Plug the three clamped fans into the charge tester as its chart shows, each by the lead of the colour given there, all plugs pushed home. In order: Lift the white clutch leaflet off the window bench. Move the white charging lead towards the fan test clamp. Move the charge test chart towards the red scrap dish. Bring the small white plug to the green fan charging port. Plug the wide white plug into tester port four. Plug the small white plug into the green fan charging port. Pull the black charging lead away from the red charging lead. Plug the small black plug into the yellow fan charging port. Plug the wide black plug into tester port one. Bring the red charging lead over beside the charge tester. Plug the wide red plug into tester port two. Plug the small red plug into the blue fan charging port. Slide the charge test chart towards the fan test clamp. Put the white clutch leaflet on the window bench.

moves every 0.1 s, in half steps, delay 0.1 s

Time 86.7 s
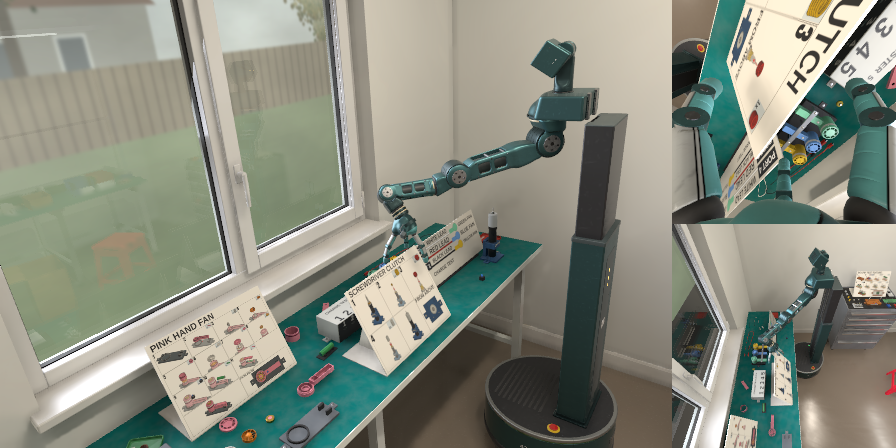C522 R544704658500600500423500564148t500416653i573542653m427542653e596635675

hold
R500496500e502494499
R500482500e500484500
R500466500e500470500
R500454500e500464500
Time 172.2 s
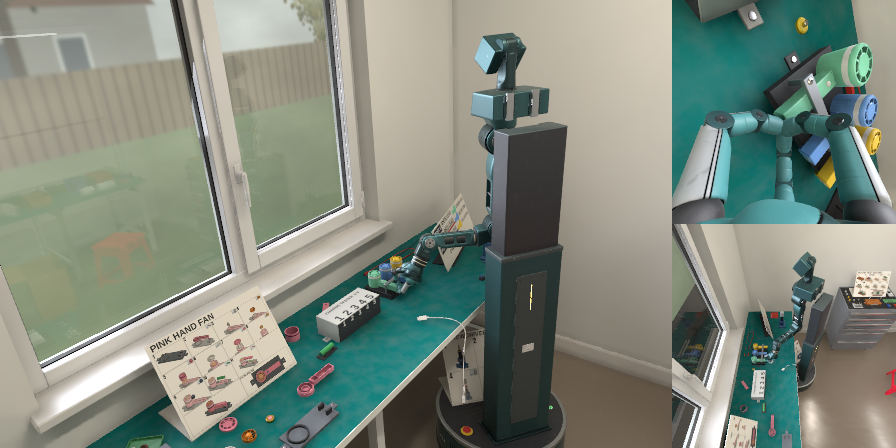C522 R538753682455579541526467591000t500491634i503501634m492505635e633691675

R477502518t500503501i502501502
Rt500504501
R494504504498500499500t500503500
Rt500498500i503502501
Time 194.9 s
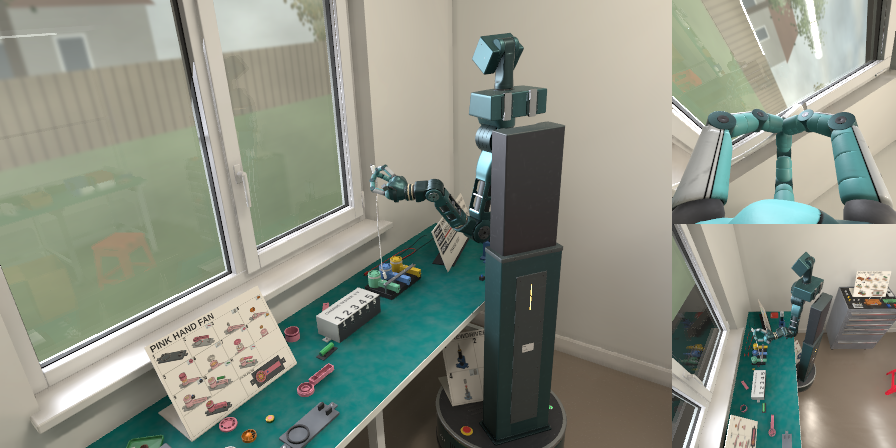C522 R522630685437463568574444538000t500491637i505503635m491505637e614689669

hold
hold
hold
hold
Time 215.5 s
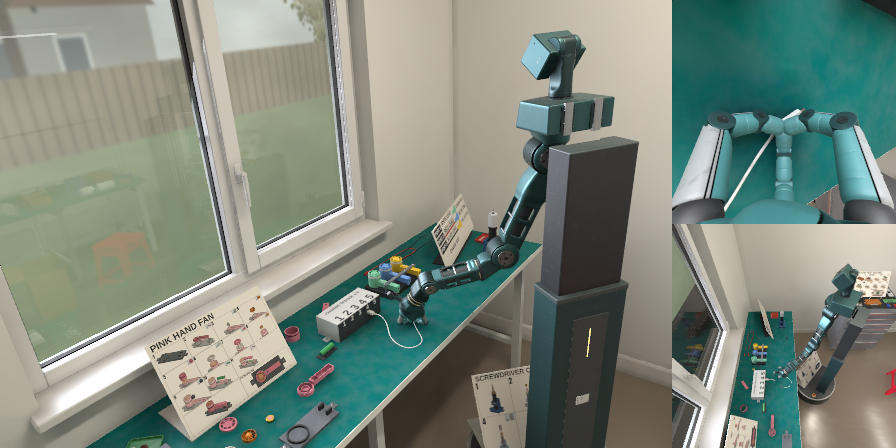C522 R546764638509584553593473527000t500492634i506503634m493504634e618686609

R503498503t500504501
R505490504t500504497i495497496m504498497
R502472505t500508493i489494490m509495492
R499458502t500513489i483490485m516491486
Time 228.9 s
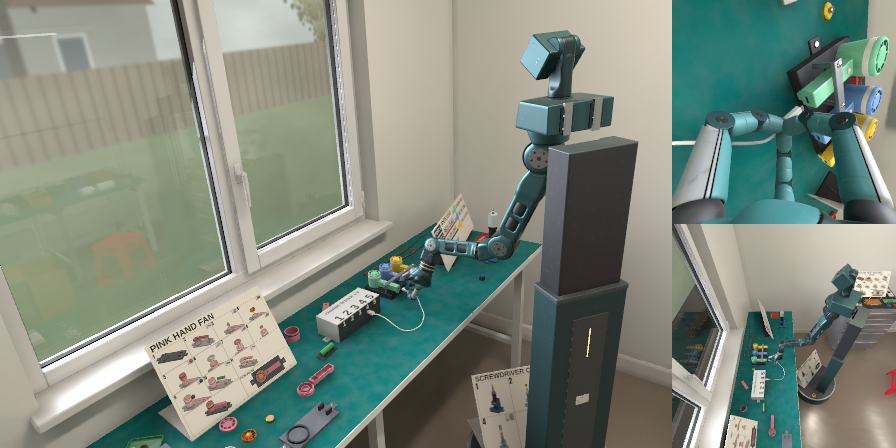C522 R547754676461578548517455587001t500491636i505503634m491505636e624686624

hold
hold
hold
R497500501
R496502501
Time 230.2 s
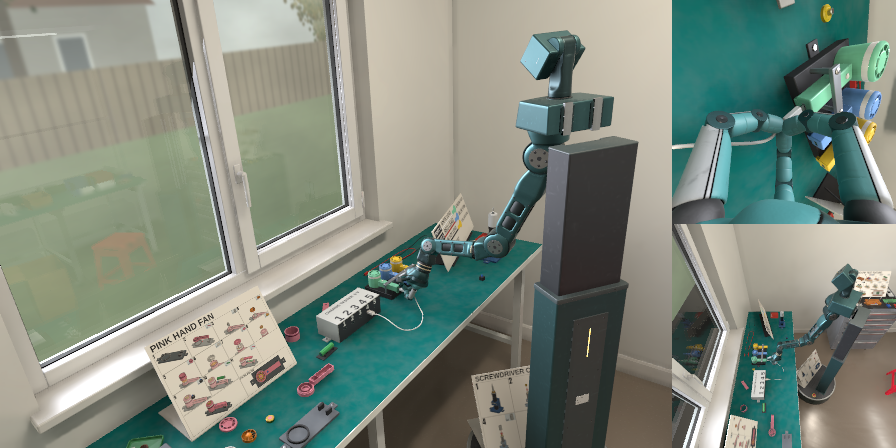C522 R545754677461579548517455587001t500491636i505503634m491505636e621685626

R496500507t500509494i491495494m511494491
R492498506t500510493i490494492m513493489
R489498507t500512492i489493491m514492488
R488496511t500512491i488493490m515492487
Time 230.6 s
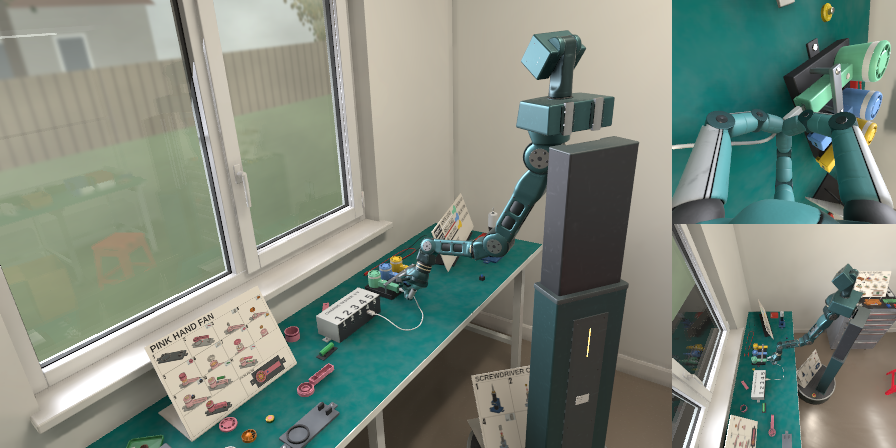C522 R544755677462579548517455588001t500491636i505503634m491505636e621684627

R485496514
R482494515
R482494515
hold
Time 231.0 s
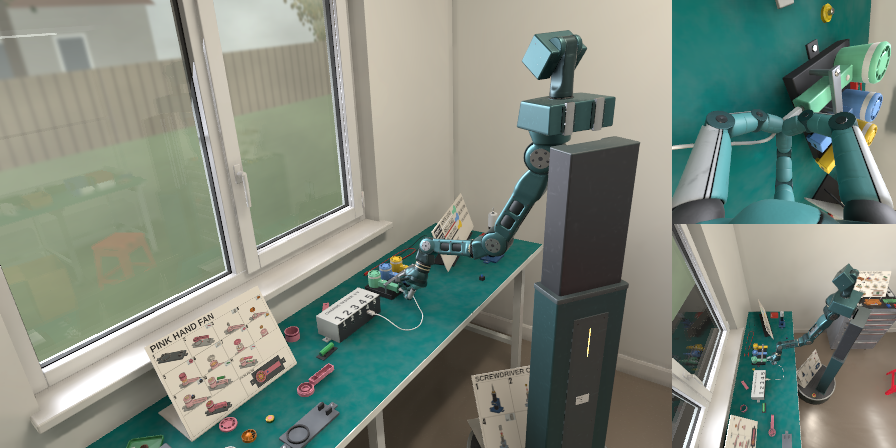C522 R544755677462579548517455588001t500490636i505503634m491505636e619684628

hold
hold
hold
hold
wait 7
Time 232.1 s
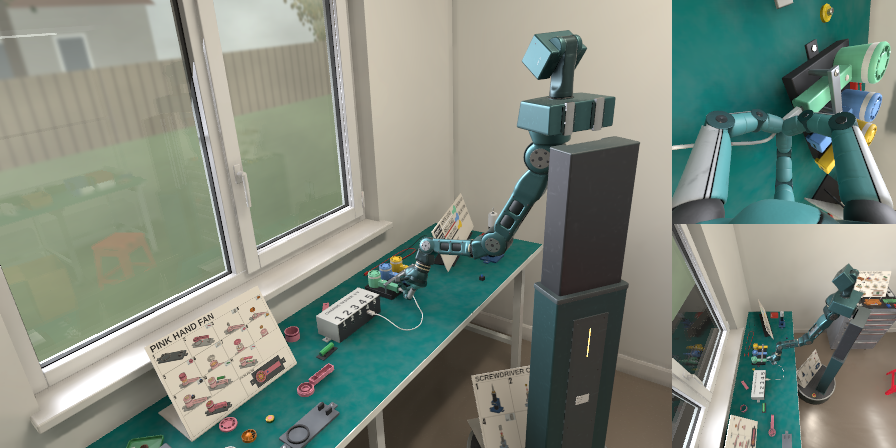C522 R544755678462579548517455588001t500490636i505503634m491505636e619684628

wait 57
Rt500515489i485492487m518490484
R485494514t500517487i482490483m521488480
Rt500518486i482489482m521488479
R482492515
R480492516
R476490519
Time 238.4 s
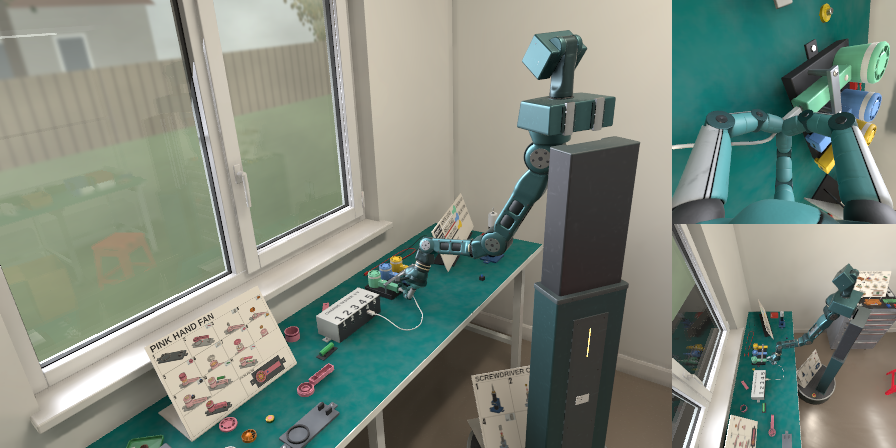C522 R544754678462579548517455588001t500490636i505503634m491505636e619684628

R478492520
R478492522
R475490523
hold
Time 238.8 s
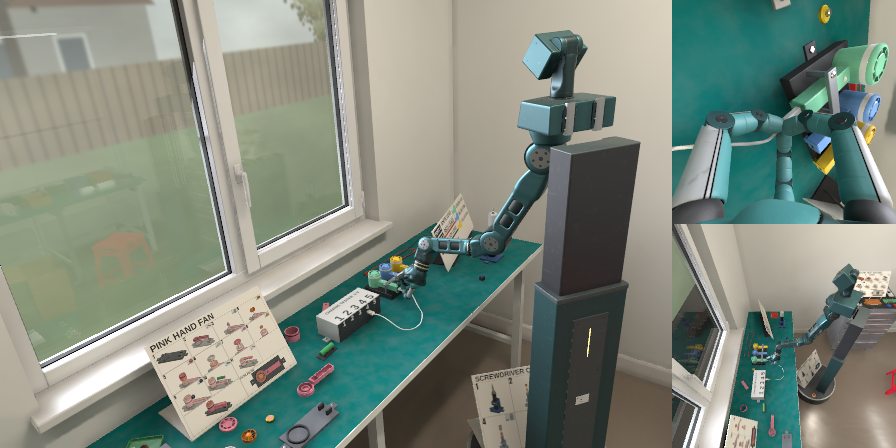C522 R543754678463580547517456588001t500490636i505503634m491505636e618683629

hold
R487496513501500503500
R497500501500500500500
R500502500t500511490i488493488m515491485
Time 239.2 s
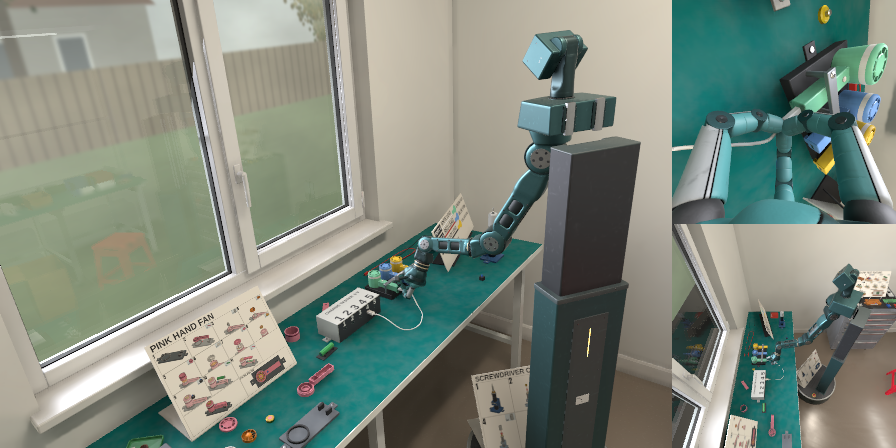C522 R543754678462580547517456588001t500490636i505503634m491505636e618683629

Rt500499497i501501497m502499495
R500500500t500490500i511507502m493504500
Rt500489501i513508503m491505501
Rt500490502m491505502
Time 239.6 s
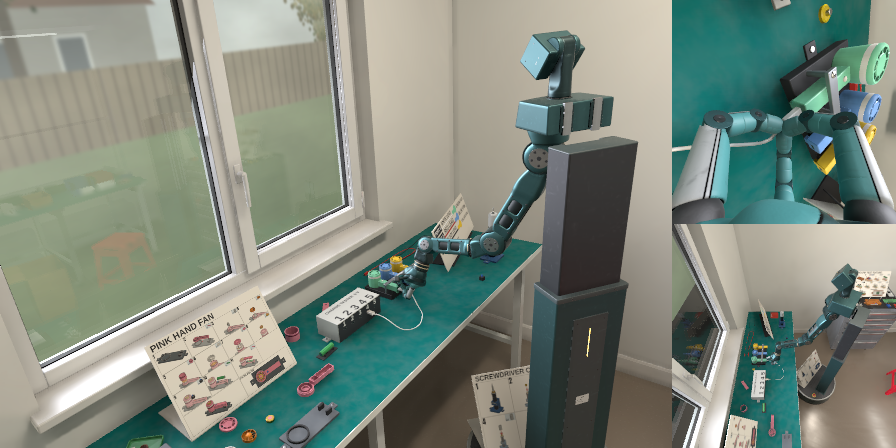C522 R543754678463580547517456588002t500490635i506503633m491505635e619683628

Rt500496501i505503502m495503501
hold
Rt500501500
hold
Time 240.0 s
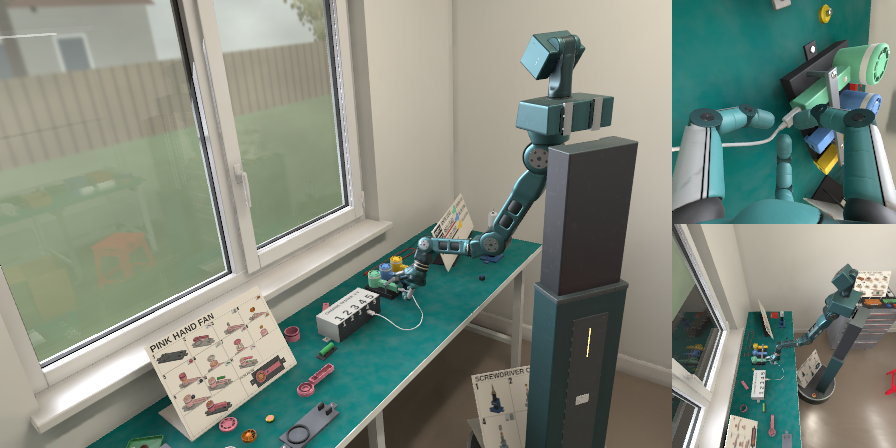C522 R543754678463580547517456588024t500480637i518510637m482510636e619683628

hold
R500498500
R500496500
R503488499
R505478498
R514466496498504499500t500501500i499500500m501499500
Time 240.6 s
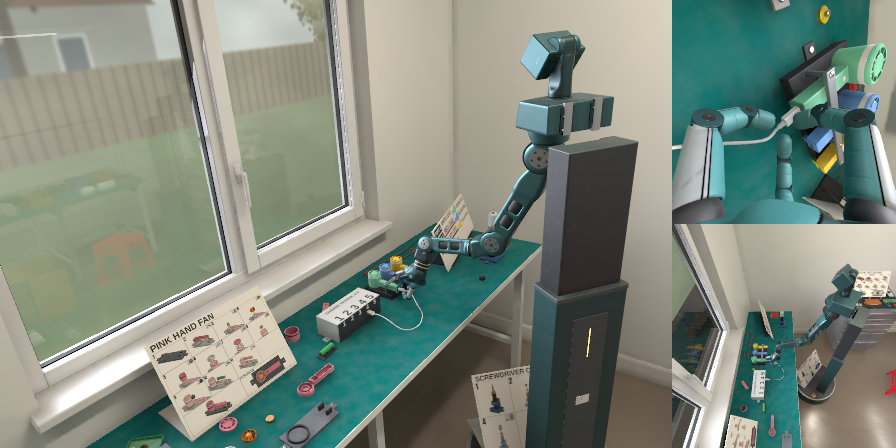C522 R543753678463580547517456588024t500480637i518510637m482510636e619684628

R527460496497510501500
R546460503495520502500
R563466507493530502500
R576474511490540503500
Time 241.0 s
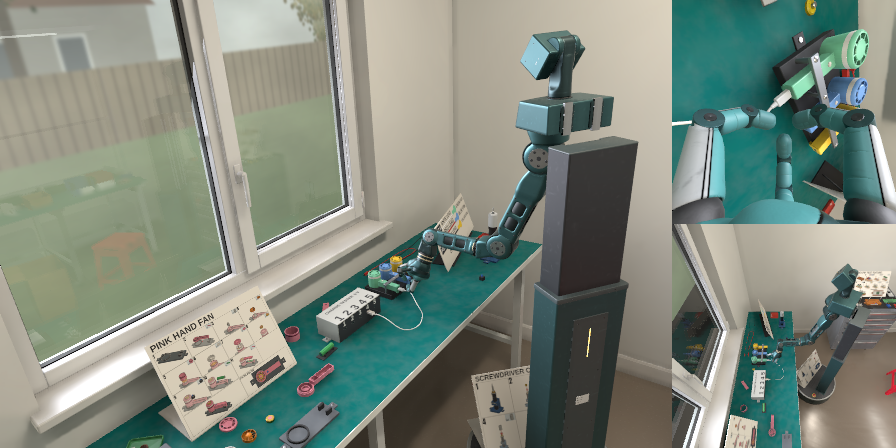C522 R547746677465580548522457588023t500481636i517510637m483510636e625686625

R585480512490544503500
R587482513490544503500
R585482512492542504500
R584480514492542504500
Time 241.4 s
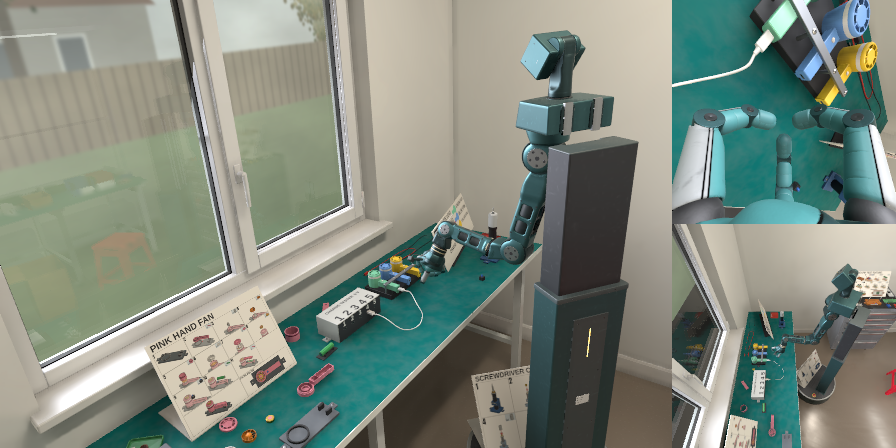C522 R567740680479584551551465579022t500481636i517510637m483510636e635690619

R584480514494542504500
R587478513494544504500
R591478512495546502500
R593476513495548502500
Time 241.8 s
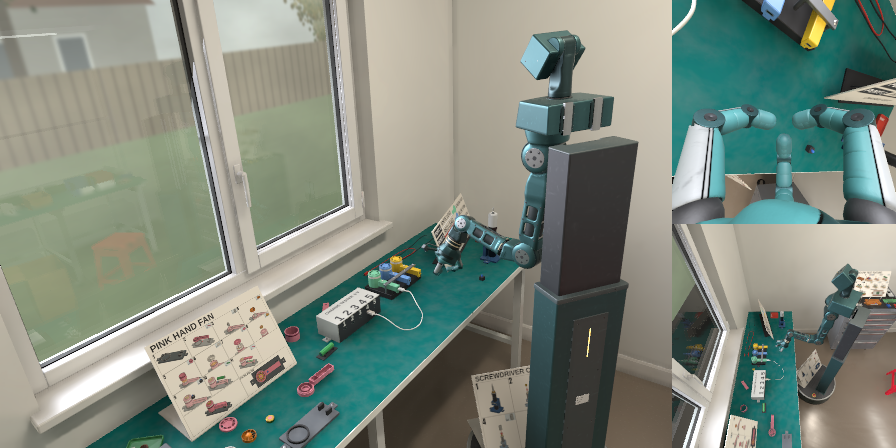C522 R586735683492586551575472560022t500481636i517510637m483510636e643691612

R594476511495548502500
R586480508496544501500
R572482506497538501500
R551486505497528501500
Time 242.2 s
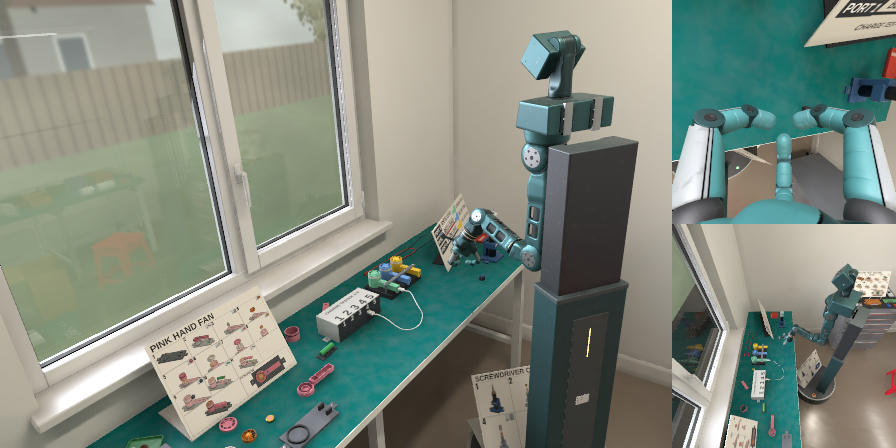C522 R607730685507588547592475532022t500481636i517510637m483510636e648691606

R533492503498518499500
R515496501
hold
R500500500
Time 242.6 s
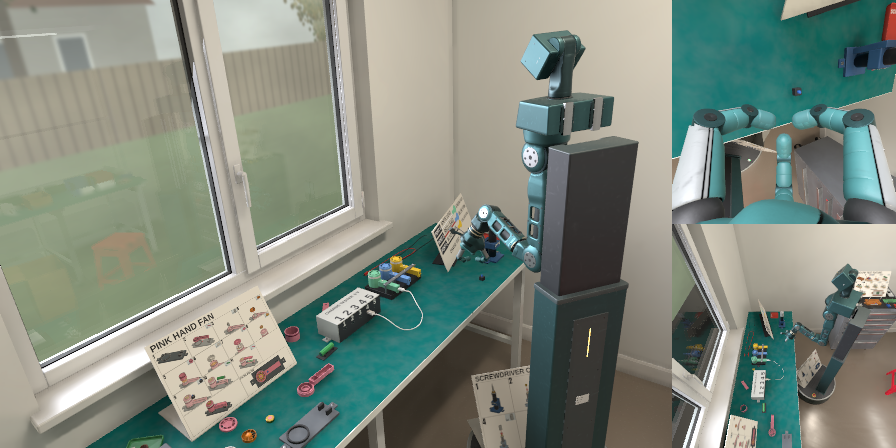C522 R615728685514589544595476518022t500481636i517510637m483510636e648691605

hold
hold
B500500506
B500500517
B500500530
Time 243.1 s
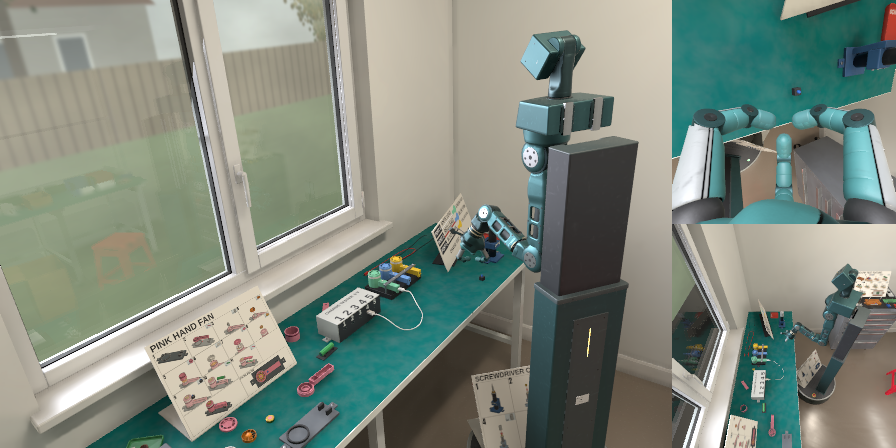C522 R615728685514589544595476518022t500481636i517510637m483510636e648691605

R498500499 B500500541
B500500551
R498500499 B500500560
R498500499 B500500567
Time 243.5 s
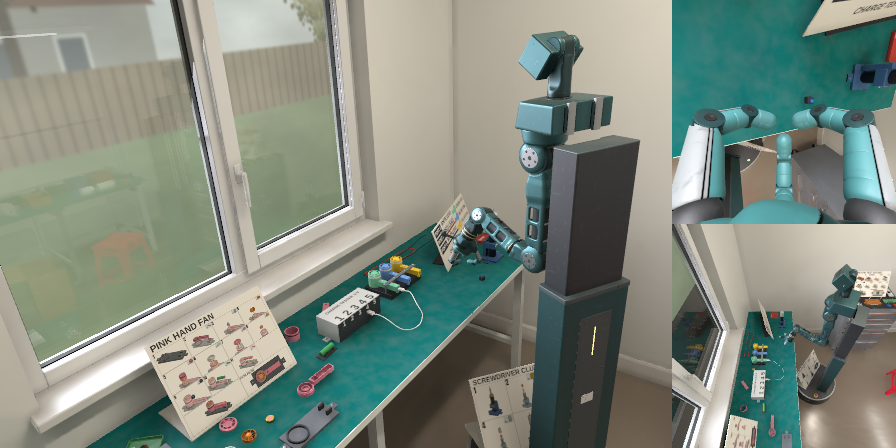C522 R603728680508589545592476530022t500481636i517510637m483510636e646691604

B500500573
B500500576
B500500578
B500500577
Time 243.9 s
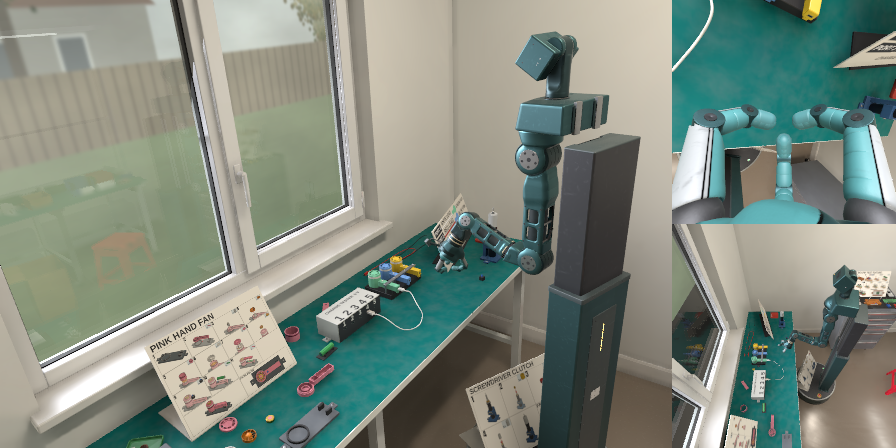C522 R584728667499589546584476549022t500481636i517510637m483510636e643691602

B500500575
B500500570
B500500565
B500500557
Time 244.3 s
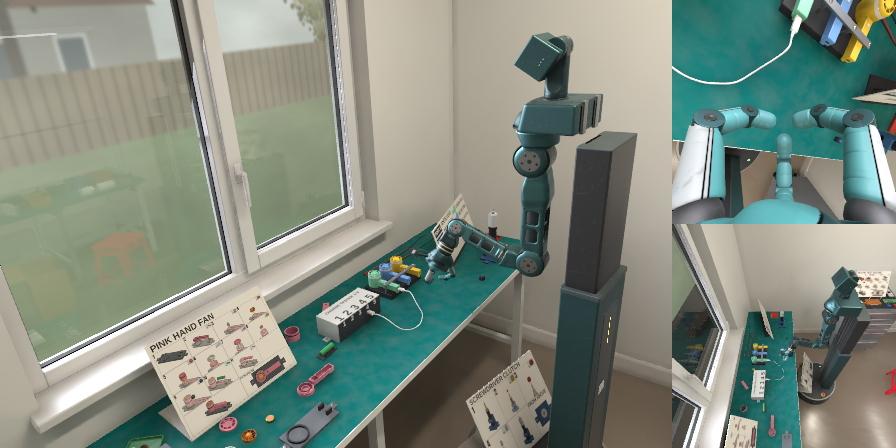C522 R568728650488589545571476566022t500481636i517510637m483510636e640691600

B500500547
B500500536
R501500502 B500500525
B500500514
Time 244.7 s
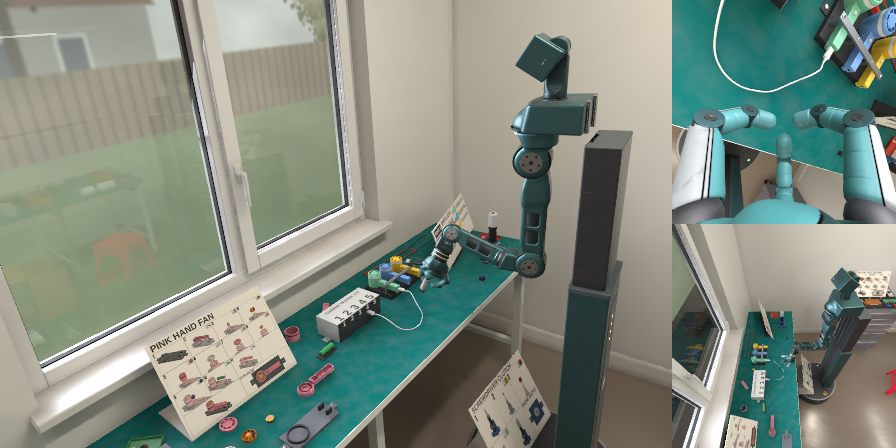C522 R560728637482589543560476576022t500481636i517510637m483510636e638691598

R501500502 B503500504
B512500500
B525500499
B538500499
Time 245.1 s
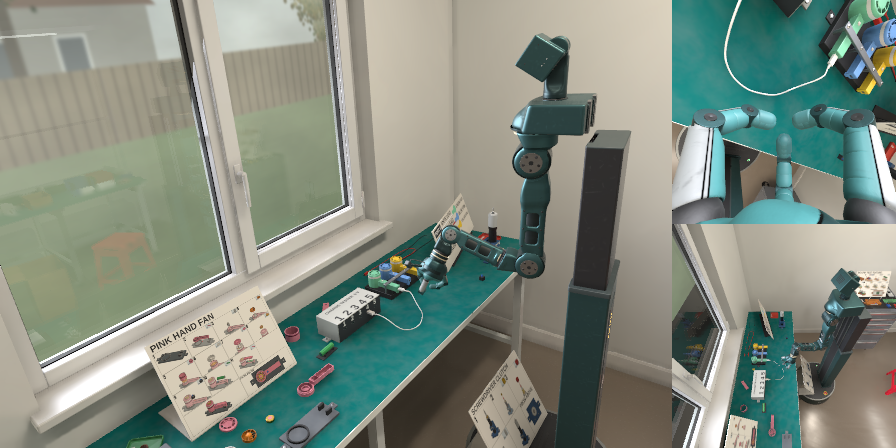C522 R558728636480589542558476578022t500481636i517510637m483510636e636691599

B548500500
B556500500
B561500500
B563500500
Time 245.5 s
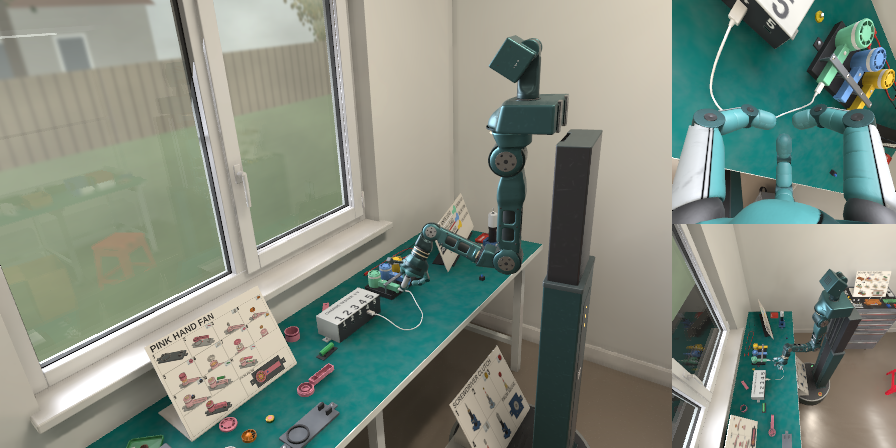C522 R541728647480589542558476578022t500481636i517510637m483510636e620691610

B562500500
B558500500
B551500501
B542500501
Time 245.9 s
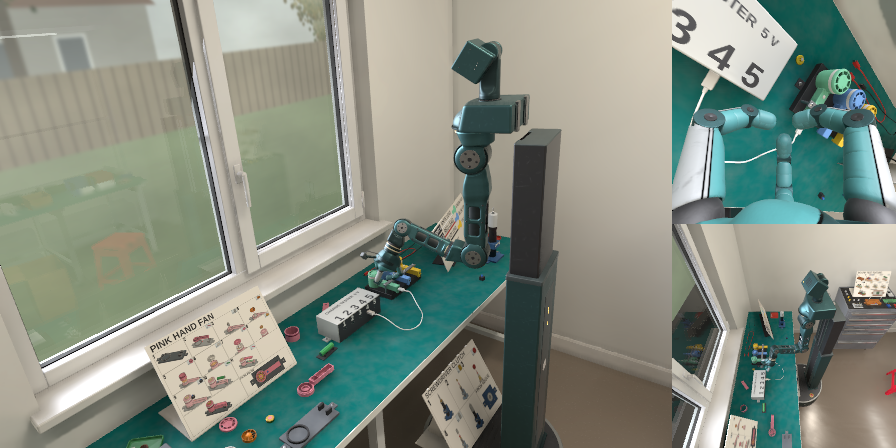C522 R518728662481589542558476578022t500481636i517510637m483510636e597691625

B531500500
B518500500
hold
hold
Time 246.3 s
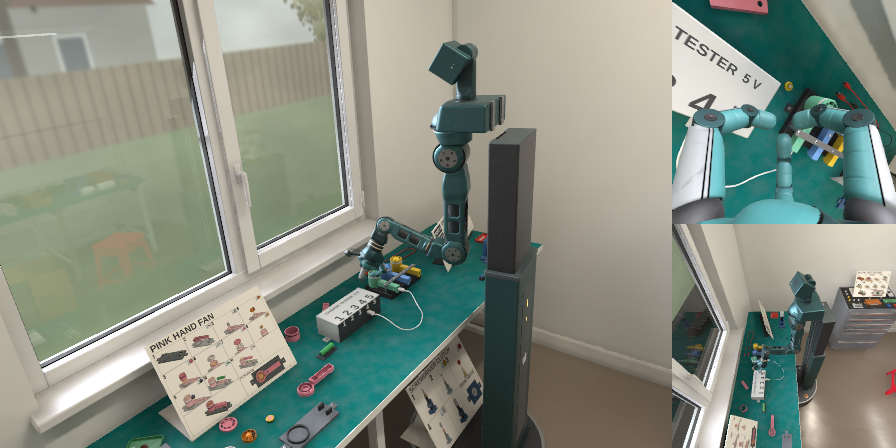C522 R506729670481589542558476578022t500481636i517510637m483510636e586691633

hold
hold
hold
hold
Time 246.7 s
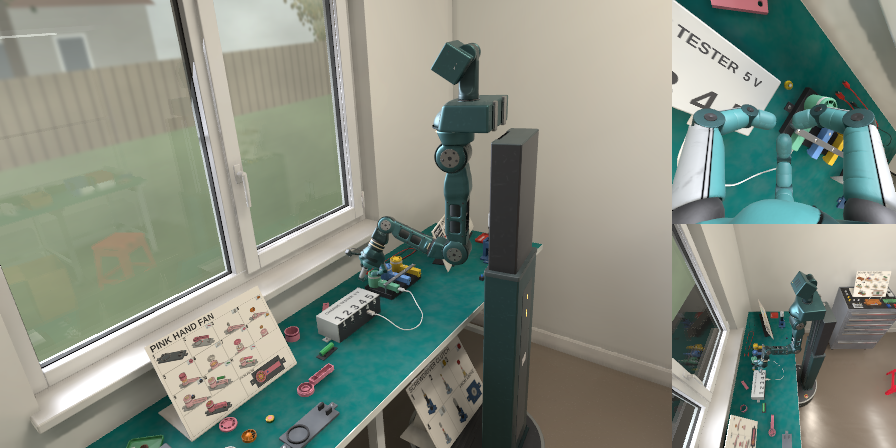C522 R507728669480589542558476578022t500481636i517510637m483510636e586691633

hold
hold
R505498509498508501500
R507498521496516505500
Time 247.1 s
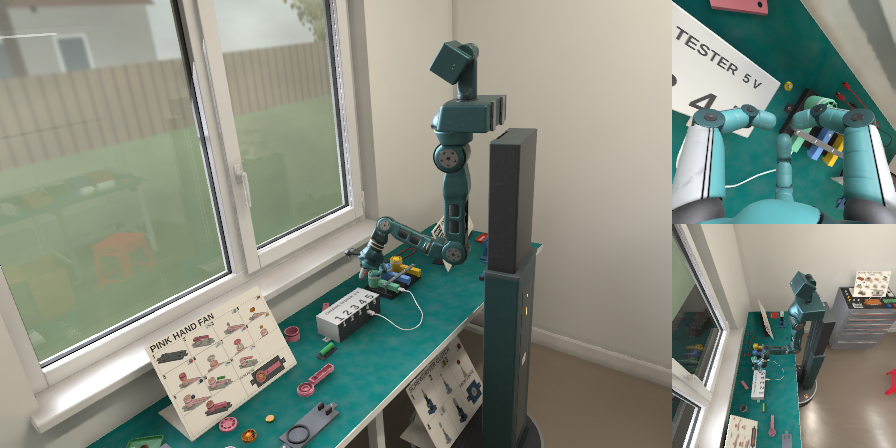C522 R507728670481589542558476578022t500481636i517510637m483510636e586691633

R512498539492530507500
R518498554489544509500
R524498569486554512500
R530496579483560514500
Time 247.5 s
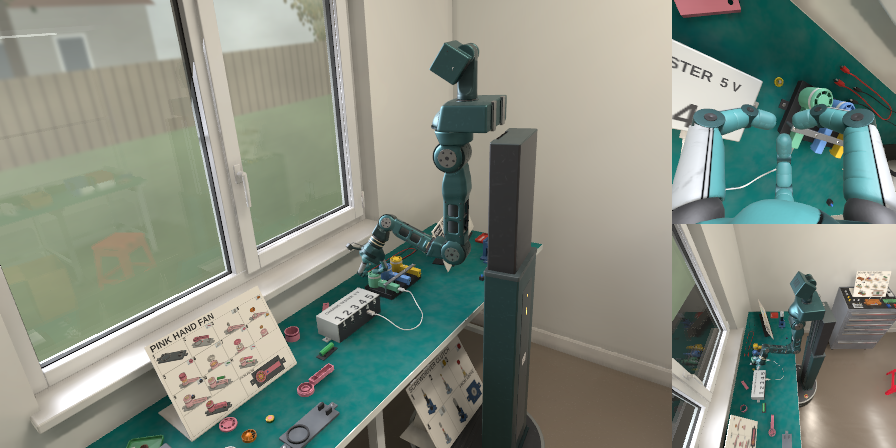C522 R510728678486590540575483564022t500481636i517510637m483510636e585691633

R531496586481564515500
R532496587483564514500
R534498591483564514500
R535498593484562516500
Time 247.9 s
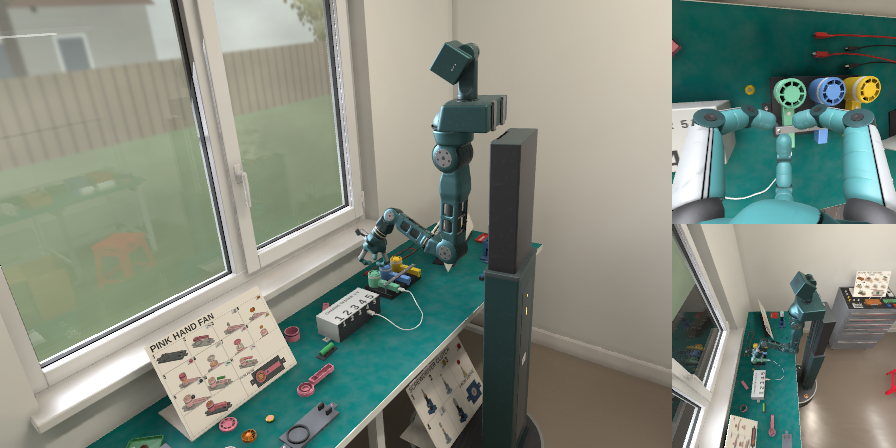C522 R516727693492594533595498530022t500481636i517510637m483510636e582691636

R537496592484560516500
R538496589483558514500
R537498587484556513500
R536500585484554513500
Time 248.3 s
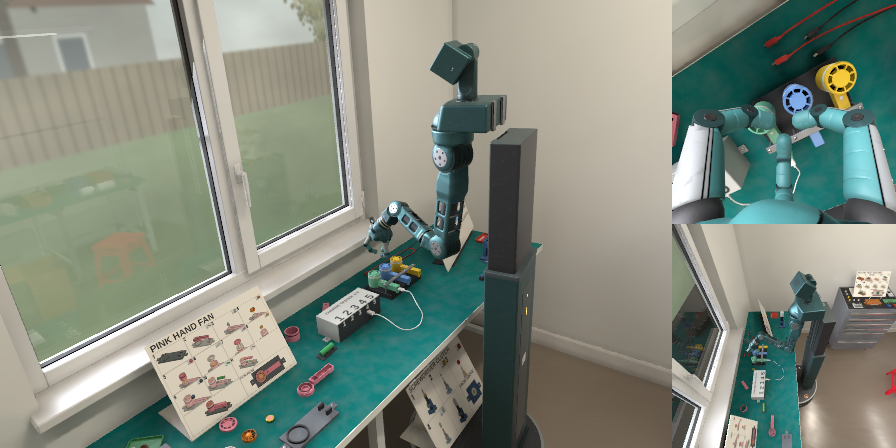C522 R524727715494597521597511478022t500481636i517510637m483510636e577690644

R534502579486550512500
R530506570488544511500
R519518560491536509500
R507530546494526506500
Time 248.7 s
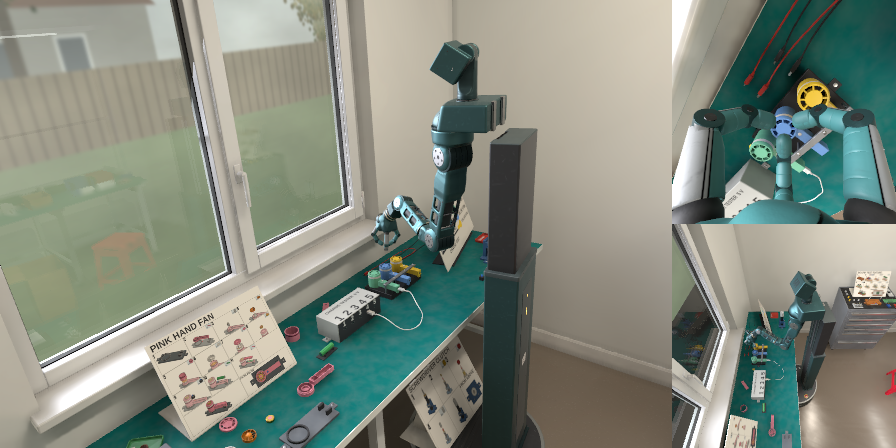C522 R532728732490599513580515442022t500481636i517510637m483510636e575688655

R497544531497514504500
R487554523499506503500
R483558514
R480554513
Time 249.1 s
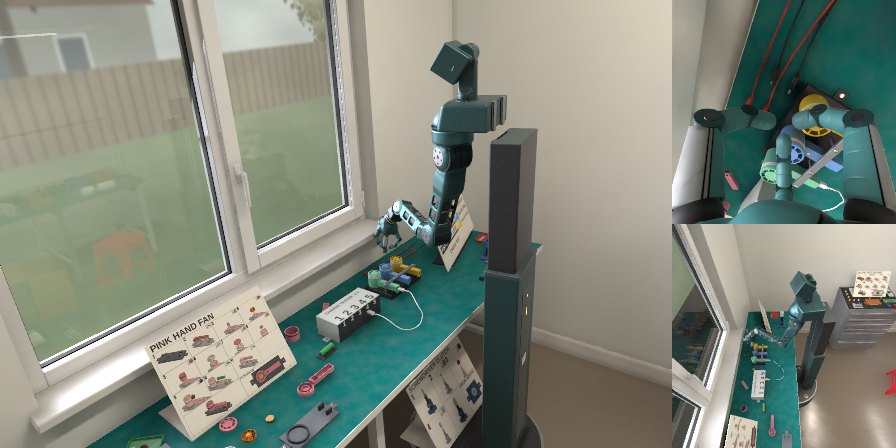C522 R532737740488599510571515432022t500481636i517510637m483510636e574686660

R483548511
R487538509
R489526506
R492516502
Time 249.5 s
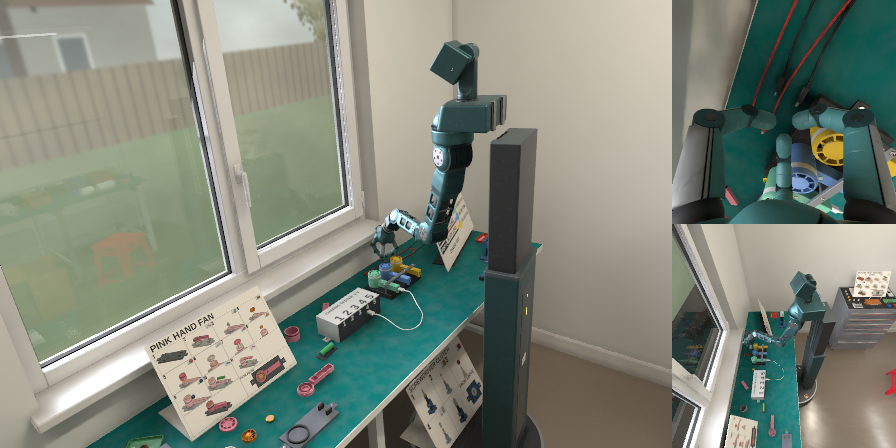C522 R528747743488599510571516432022t500481636i517510637m483510636e571685664

R496506502
hold
hold
hold
hold
